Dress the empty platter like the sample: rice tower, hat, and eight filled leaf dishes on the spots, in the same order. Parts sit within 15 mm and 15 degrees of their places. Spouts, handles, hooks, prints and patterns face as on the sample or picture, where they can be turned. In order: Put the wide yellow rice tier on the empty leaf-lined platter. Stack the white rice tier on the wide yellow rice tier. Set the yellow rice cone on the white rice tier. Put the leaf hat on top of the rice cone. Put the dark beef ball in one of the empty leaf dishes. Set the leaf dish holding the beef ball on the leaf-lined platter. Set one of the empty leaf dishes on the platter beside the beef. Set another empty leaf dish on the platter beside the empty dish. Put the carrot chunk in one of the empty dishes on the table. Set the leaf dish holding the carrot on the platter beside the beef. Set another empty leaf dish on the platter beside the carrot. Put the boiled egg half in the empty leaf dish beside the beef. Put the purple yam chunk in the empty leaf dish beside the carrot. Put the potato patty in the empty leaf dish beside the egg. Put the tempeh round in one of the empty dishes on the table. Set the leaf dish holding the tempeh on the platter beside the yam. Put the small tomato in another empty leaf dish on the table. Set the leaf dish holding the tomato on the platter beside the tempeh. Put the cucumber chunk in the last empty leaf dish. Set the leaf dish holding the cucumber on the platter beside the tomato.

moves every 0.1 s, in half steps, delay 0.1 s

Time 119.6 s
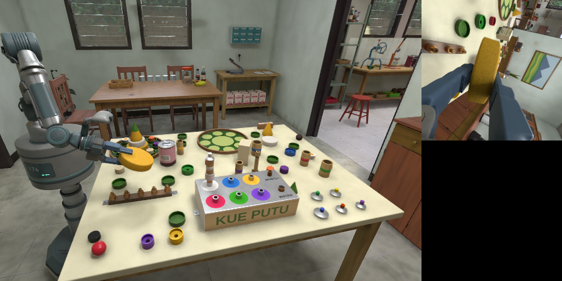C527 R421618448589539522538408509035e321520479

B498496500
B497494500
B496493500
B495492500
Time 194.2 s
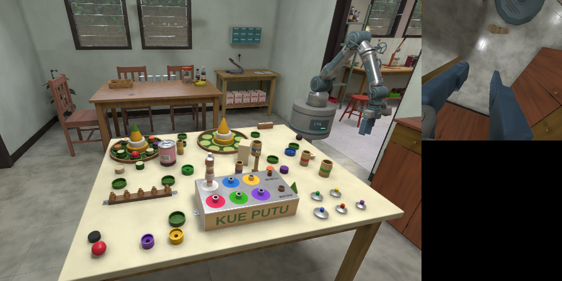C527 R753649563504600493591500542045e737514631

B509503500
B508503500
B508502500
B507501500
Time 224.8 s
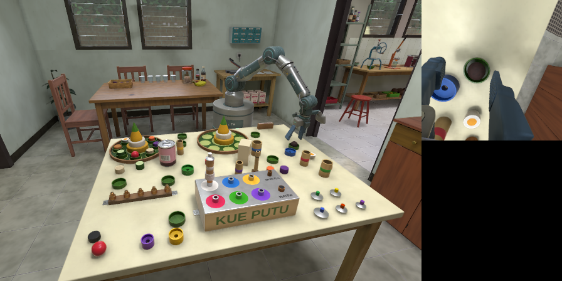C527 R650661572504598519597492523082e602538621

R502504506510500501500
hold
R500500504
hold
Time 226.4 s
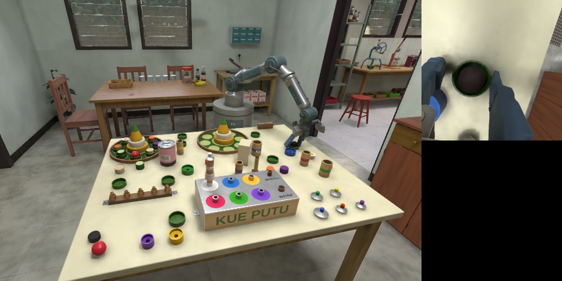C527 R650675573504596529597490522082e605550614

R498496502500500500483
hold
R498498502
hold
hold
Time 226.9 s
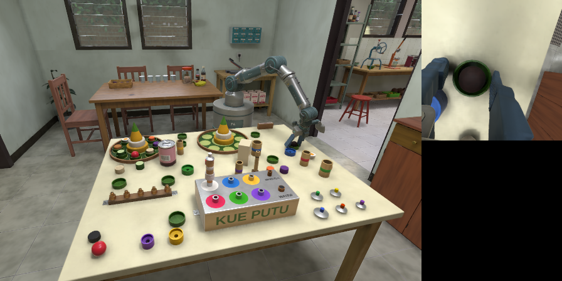C527 R650675573503596529597490522068e605551614

hold
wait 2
R496492504
R492484506
R477476511
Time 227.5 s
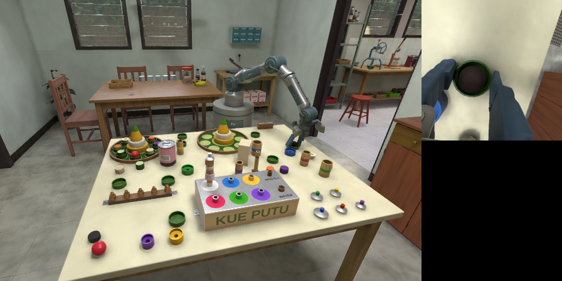C527 R649675573503596529597490522067e605550614

R461472516
R442468525
R428466530
R414466537
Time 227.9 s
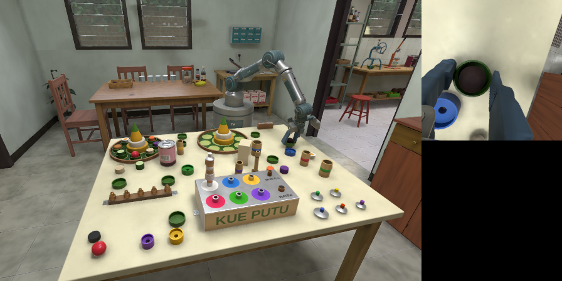C527 R641669577504596529597489522067e600543616

R406466541
R401466542
R400466540500500502500
R399468542
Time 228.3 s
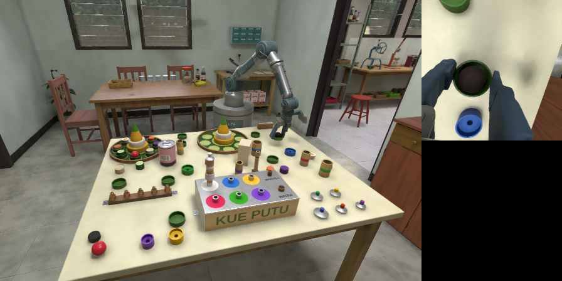C527 R619662586504596528597489522067e587527622

R399468542
R399470542
R399470542
R399472542
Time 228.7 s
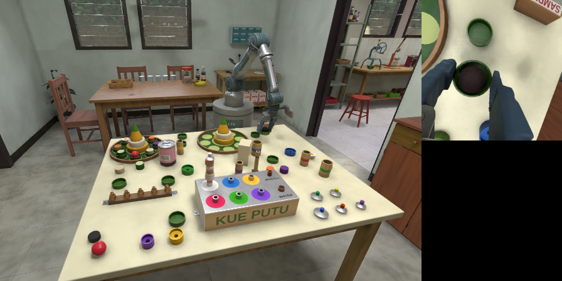C527 R601657593504596528597489522067e578519627

R397474542
R397476542
R397478542
R397480542
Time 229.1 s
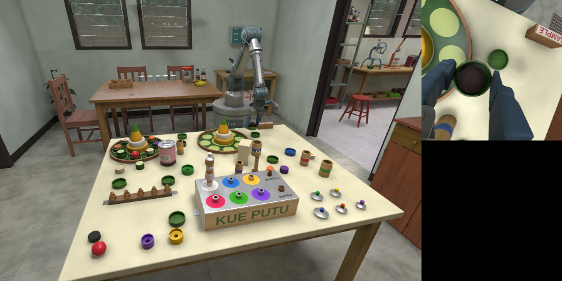C527 R580652601504596528597489522067e566511634

R397482542
R395484542
R395488542
R395494544
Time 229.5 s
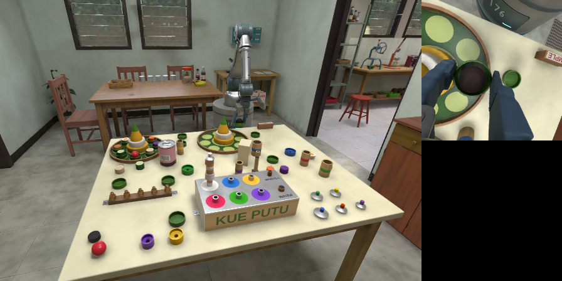C527 R557649611505596528597489522067e553505643

R397498542500500504500
R397508542
R402520540
R414536535
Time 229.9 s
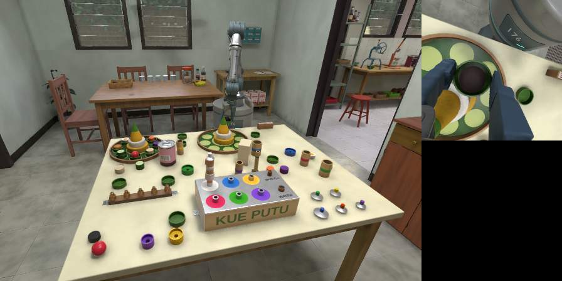C527 R538650619504596528597489522067e545504646

R432546526
R457552518
R475548511
R490536505
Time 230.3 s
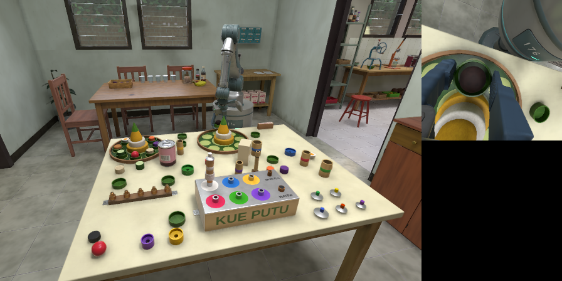C527 R526660624504596528597489522067e536508640

R498522502
hold
hold
R500498502
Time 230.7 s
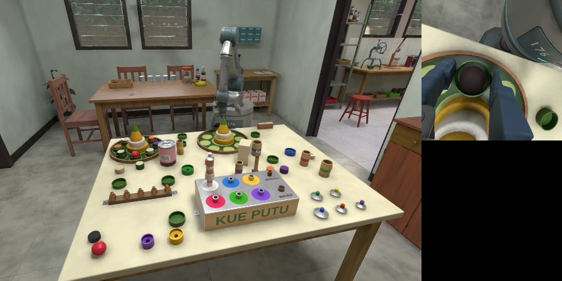C527 R525664624503596528597490522067e533512635

R500498502
hold
hold
R504498502
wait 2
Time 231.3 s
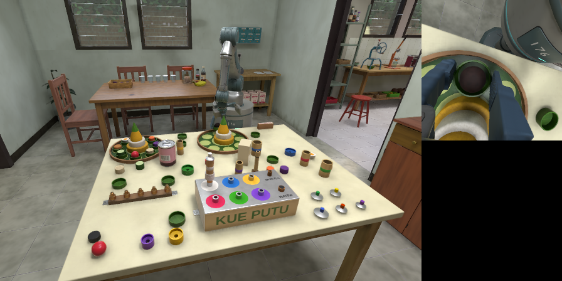C527 R526664624503596528597490522067e533512635

R502498500
hold
hold
R502508502
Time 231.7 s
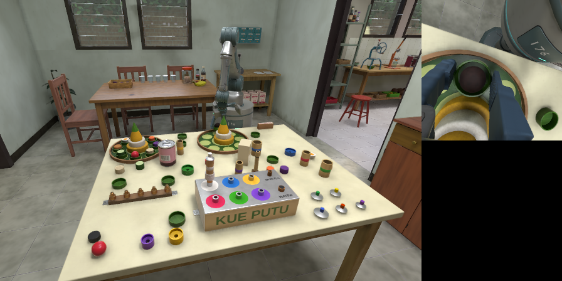C527 R526664624503596528597490522067e533512635

R502520502
R500530500
R500534500500500498500
R502528502
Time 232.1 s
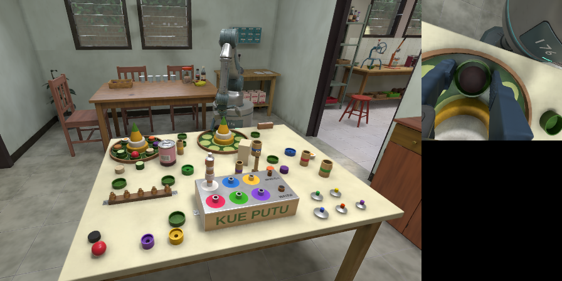C527 R526669624504596528597490522067e532514631

R502520502500500500508
R502510502
hold
hold
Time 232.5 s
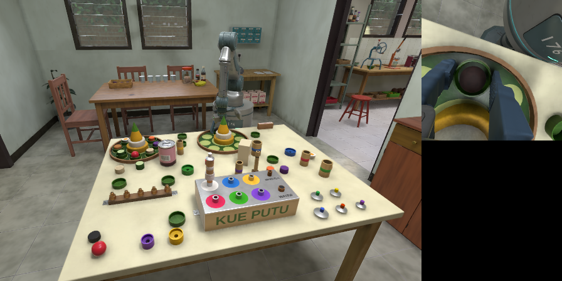C527 R526673624504596529597489522067e530518626

hold
hold
hold
hold
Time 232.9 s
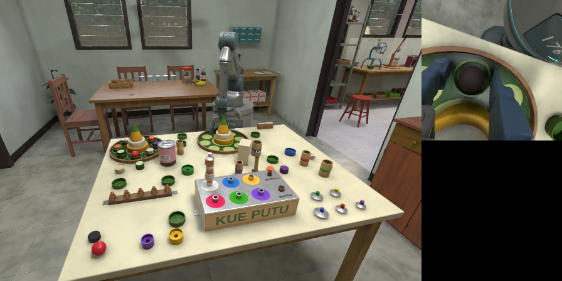C527 R526673624504596529597489522075e530518626

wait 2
R502488502
R504474502
R502450502498498500500
R494432502498496498500
R474434501498488498500
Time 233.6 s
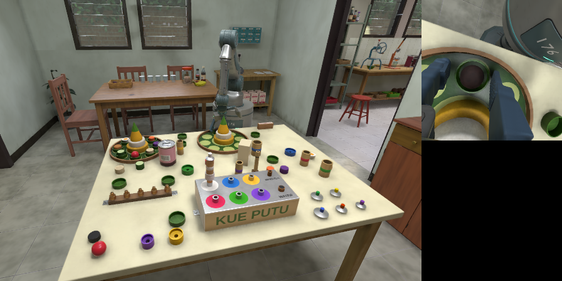C527 R526668624504596528597490522075e532514631

R454450495496480496500
R434470492494472494500
R420486489492468492507
R412498489492464492500
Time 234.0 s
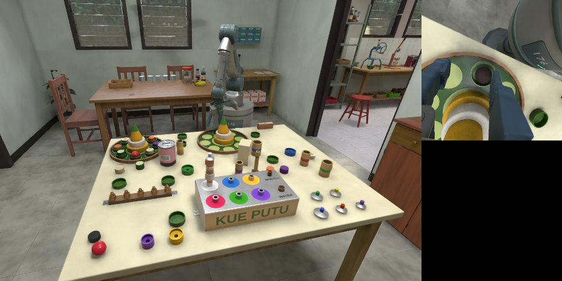C527 R515657622504597525592487538075e529508643

R412504489492462494500
R412508489492462496500
R414510489492462496500
R414512489492462496500
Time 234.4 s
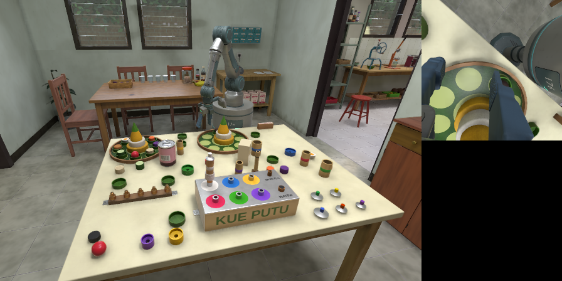C527 R499658620504598521579484559082e521510643

R414512489492462496500
R415514487492462496500
R415516487492462498500
R414516489492462498500
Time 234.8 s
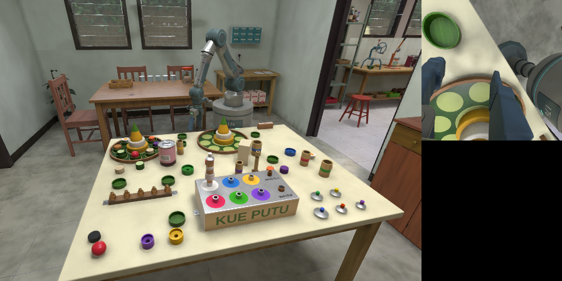C527 R481661617504599516559485579082e511515643

R416516489492464498500
R422516490492466500500
R434514492494472500500
R456512495496480500500
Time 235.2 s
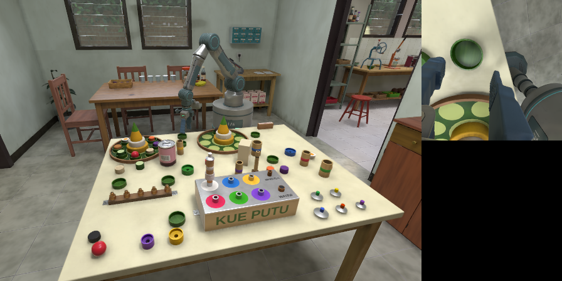C527 R463665614504599511536488592082e501521643

R476512497496488500500
R492508500498494502500
R498500502
hold
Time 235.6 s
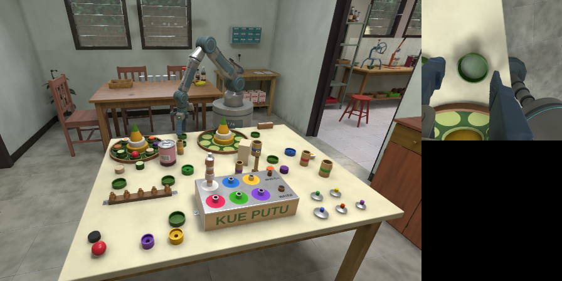C527 R457668613503599509526490596082e496525642

hold
R504506500
R504516498500502500500
R504528498
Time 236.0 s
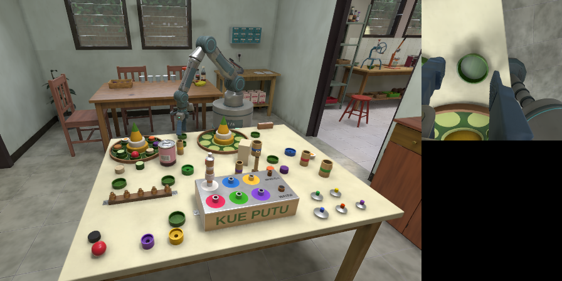C527 R457668613503600509526490596082e496525642

R502532500
R502526498
R500516496
R500506496
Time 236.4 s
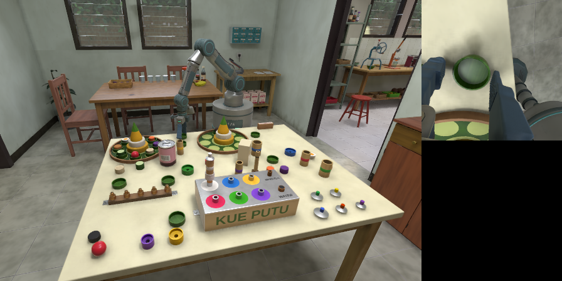C527 R457675613503599510527490596082e494529639

hold
hold
R502498502500500500484
hold
hold
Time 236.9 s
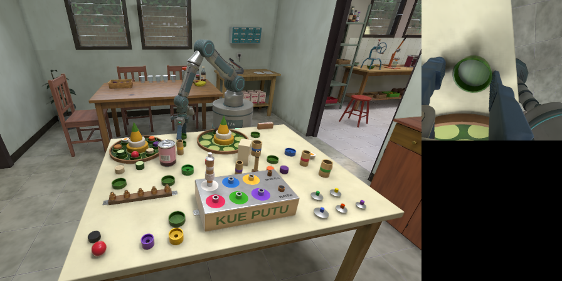C527 R457676612503599510527490596082e493530639

hold
hold
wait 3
R504488502
R508478502
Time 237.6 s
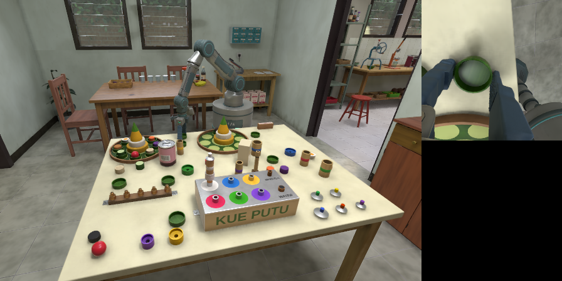C527 R457676612503599510527490596067e493530639

R522462503
R538452502
R564450502
R584456503
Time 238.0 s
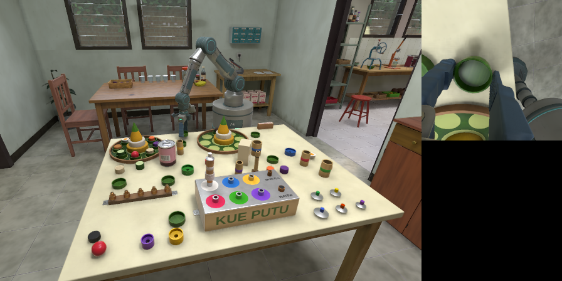C527 R462668612503600510527490596067e501522641

R598468506
R602480506
R604492504
R602498504
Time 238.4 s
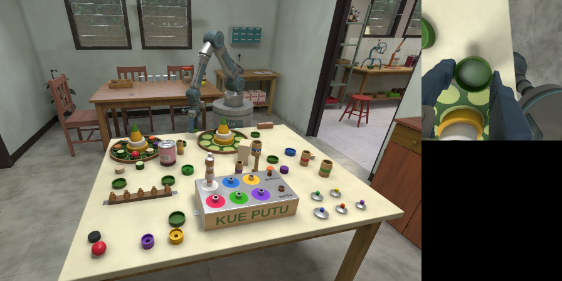C527 R479663613502600510527490596067e510516642

R590504505
R574506504
R550508505
R530508502
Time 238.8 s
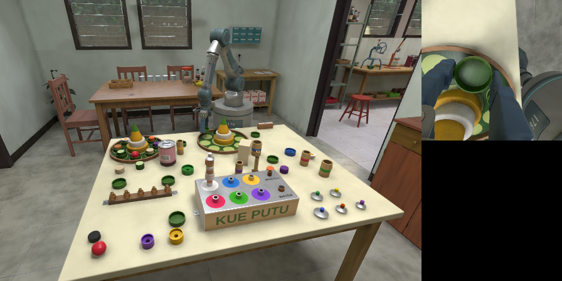C527 R497664613502599510527490596067e519513640

hold
hold
R502498502
hold
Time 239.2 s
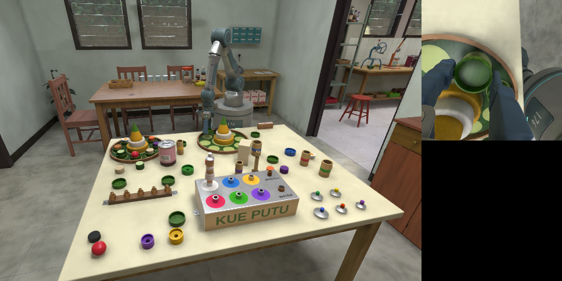C527 R501665613503599510527490596067e520513639

hold
R502498502
R502504502
R500514502
R500526502498498500500
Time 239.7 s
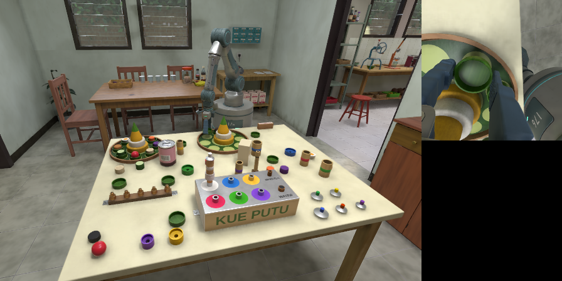C527 R501667614503599510527490596067e519514638

R500532502
R502530504
R502524502
R502514502500500500508
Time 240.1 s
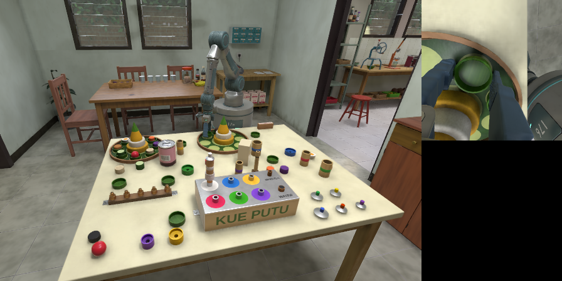C527 R501672614503600509526490596067e516517635

R502506502
hold
hold
hold
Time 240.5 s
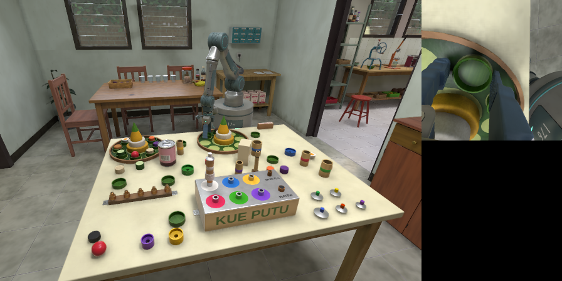C527 R501674614503600509526490596075e515519633

hold
R502488502
R502476504
R498460502500498500500
R486452493500494500500
R463460478500488502500
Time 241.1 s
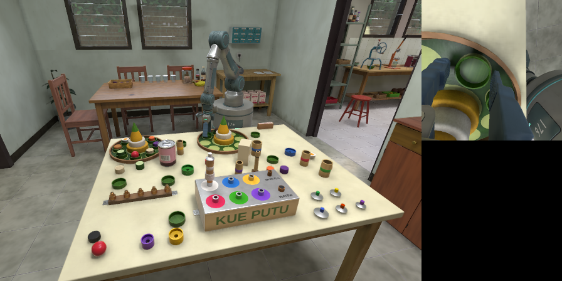C527 R501670614503600509526490596075e517516636

R438474462500482502506
R421488449500476500500
R411496445500472500500
R407500443500470502500
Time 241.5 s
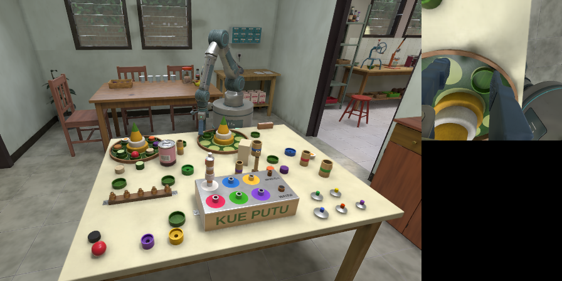C527 R489664607502600510514490599076e515516638

R407500443500470502500
R409502443500470502500
R409504445500472502500
R419506451500474502500
